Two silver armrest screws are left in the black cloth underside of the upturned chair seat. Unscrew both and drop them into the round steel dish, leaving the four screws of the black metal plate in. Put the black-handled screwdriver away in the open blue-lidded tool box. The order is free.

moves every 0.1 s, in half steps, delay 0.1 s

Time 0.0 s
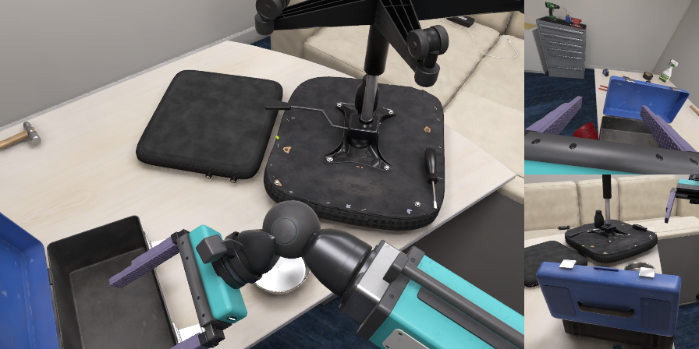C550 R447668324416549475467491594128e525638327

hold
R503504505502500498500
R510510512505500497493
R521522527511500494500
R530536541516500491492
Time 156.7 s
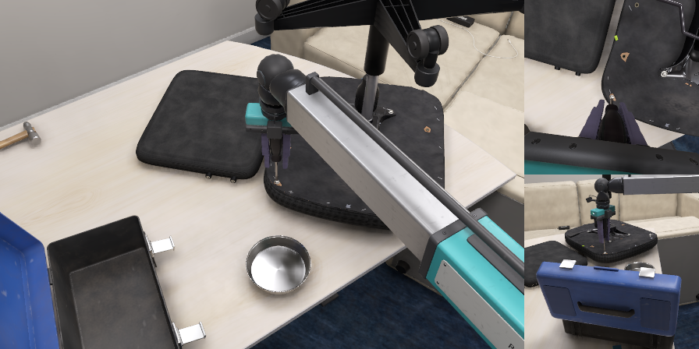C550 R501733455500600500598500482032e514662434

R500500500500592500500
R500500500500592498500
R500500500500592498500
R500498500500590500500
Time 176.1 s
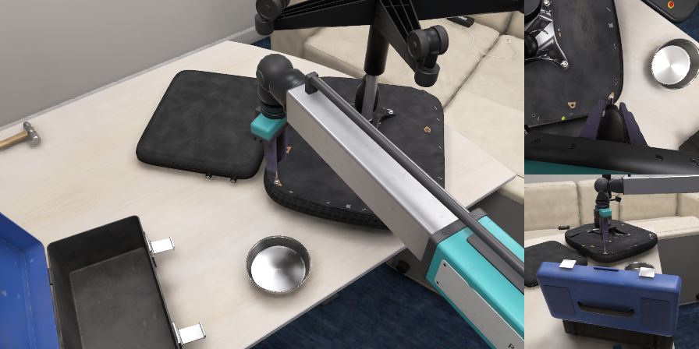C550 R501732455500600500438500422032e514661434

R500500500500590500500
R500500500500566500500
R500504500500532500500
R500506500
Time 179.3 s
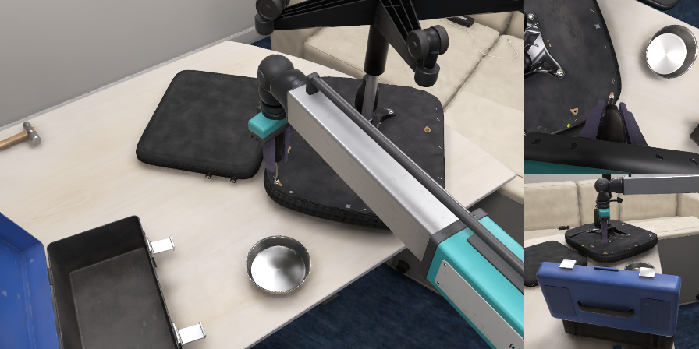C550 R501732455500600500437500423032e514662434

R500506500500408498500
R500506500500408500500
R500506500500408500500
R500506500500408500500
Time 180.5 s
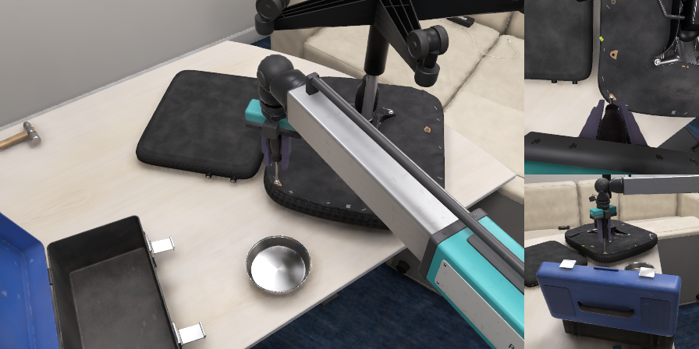C550 R501733455500600500597500475032e514662434

R500504500500420500500
R500498500500452500500
R500496500500494500500
R500496500500542500500
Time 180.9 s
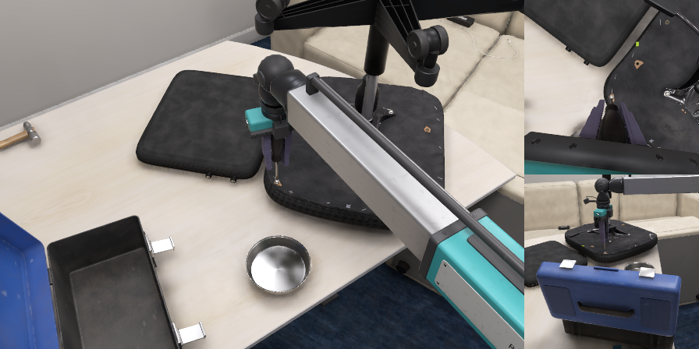C550 R501732455500600500596500529032e514662434

R500496500500576500500
R500498500500590500500
R500498500500592500500
R500500500500592500500
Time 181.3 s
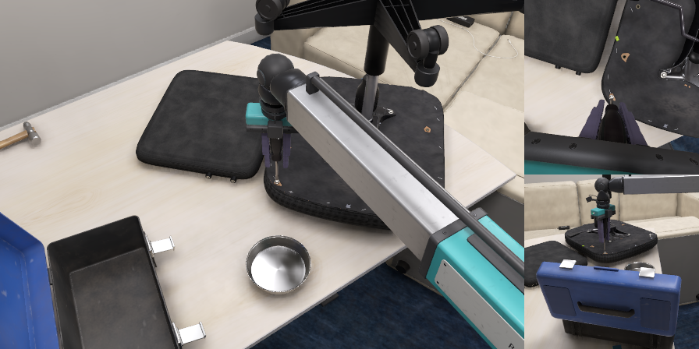C550 R501732455500600500599500484032e514661434

R500500500500592500500
R498500502498590500500
R498498502498590500500
R500498500500592500500
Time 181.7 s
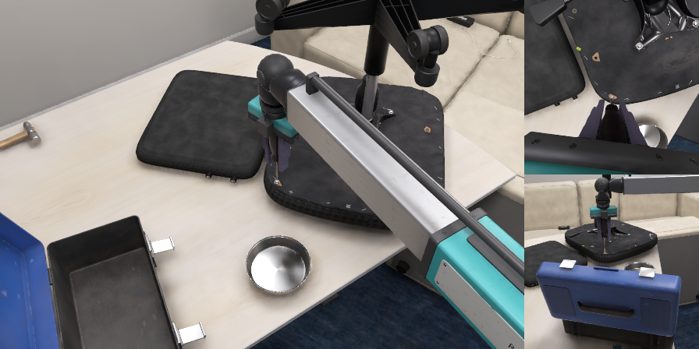C550 R501732455500600500568500426032e514661434

R502500500500592500500
R500500500500592500500
R500500500500592500500
R500500500500590500500
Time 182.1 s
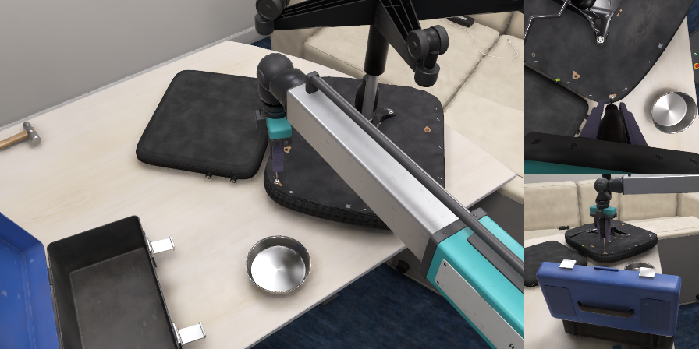C550 R501732456500600500507500400032e514661434

R500500500500590500500
R500500500500592500500
R500500500500592500500
R500498500500592500500
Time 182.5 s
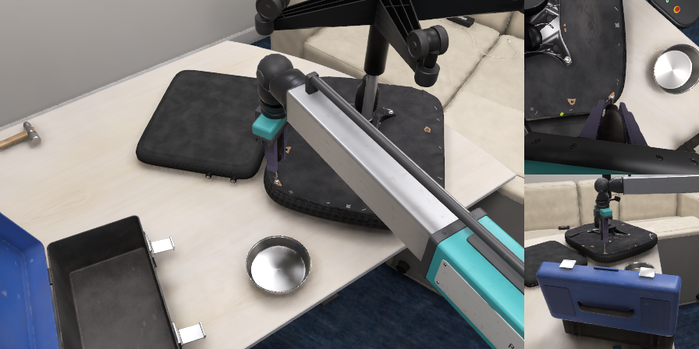C550 R501732456500600500444500417032e514661434

R502498500500592500500
R500500500500586500500
R500504500500554502500
R500506500
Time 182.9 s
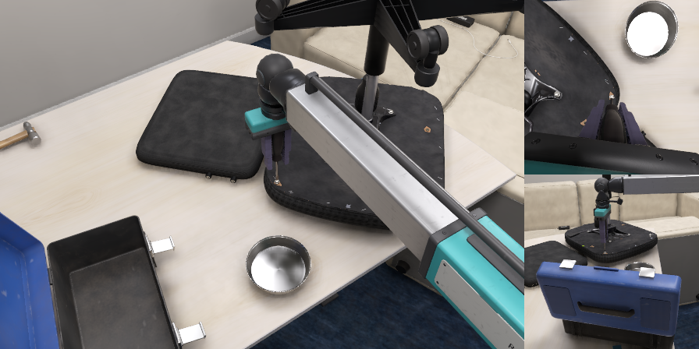C550 R501732456500600500408500462032e514661434

hold
hold
R500500500498500498500
R500498500498498498500
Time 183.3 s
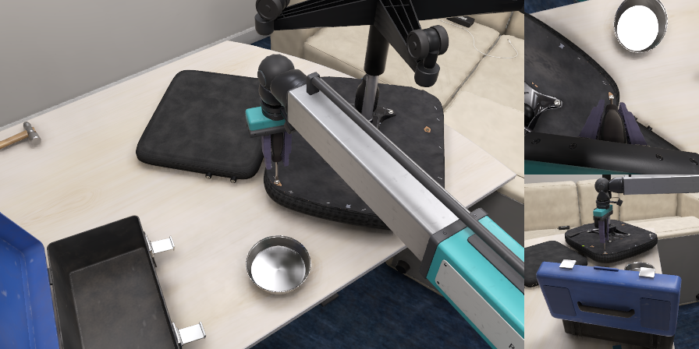C550 R501733456499600500403499477032e514662434

R500498500500482500500
R500498500500468500500
R500502500500476500500
R500506500
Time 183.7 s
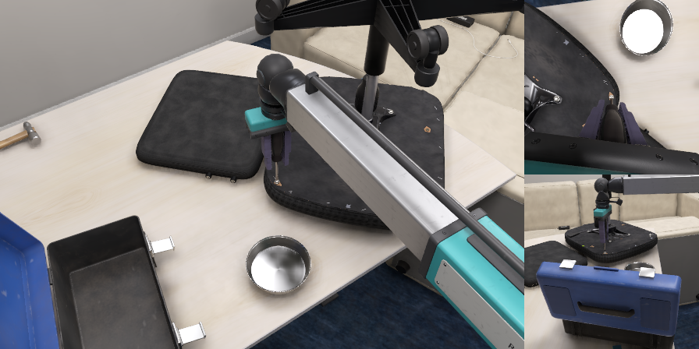C550 R501732456500600500406500466032e514662434

hold
hold
R500506500
R500508500500494500500
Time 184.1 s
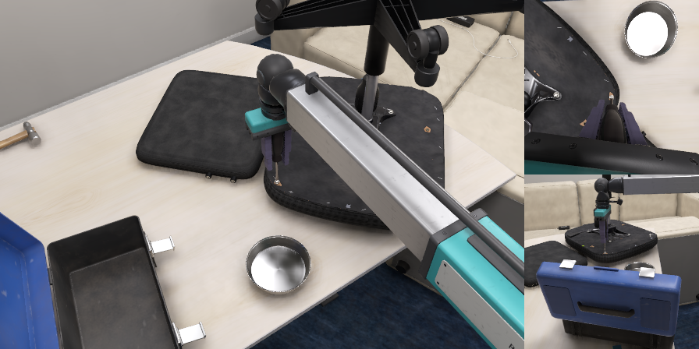C550 R501733456500600500407500462032e514662434

R500508500500464500500
R500508500500430500500
R498506500500412500500
R498506500500408500500
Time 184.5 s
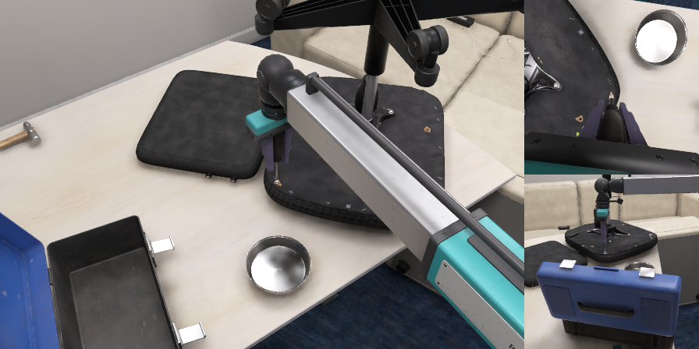C550 R501732456500600500420500440032e514662434

R498506500500408500500
R498506500500408500500
R500508500500408500500
R500508500500408500500
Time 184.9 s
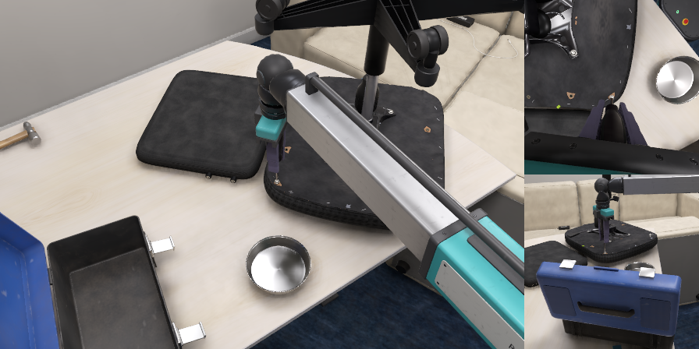C550 R501732456500600500474500404032e514662434

R500506500500408500500
R500508500500408500500
R500508500500408500500
R500508498500410500500
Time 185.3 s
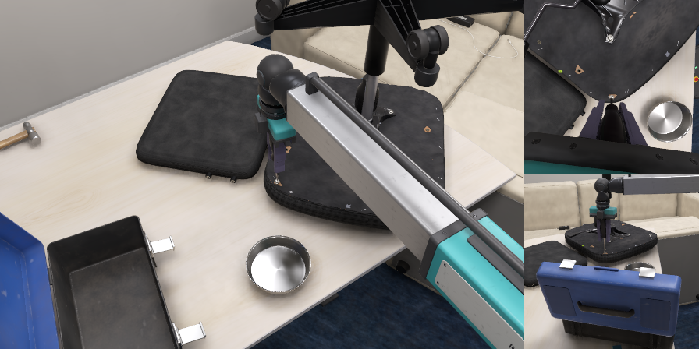C550 R501732455500600500531500405032e514662434

R500508500500410500500
R500508500500408500500
R500506500500408500500
R500506500500408500500
